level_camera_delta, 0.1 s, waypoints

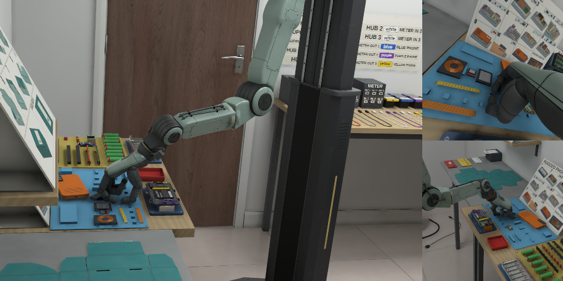R -209 706 1617, 0 99 -12, -100 0 1, 2, tips 22 41 129, 25 72 131, 8 52 89, -13 49 80. Camera 705, 3 29 96, 100 -9 0

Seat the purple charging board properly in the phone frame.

R500500501500500500499t500500500i500500500m500500500r500500500
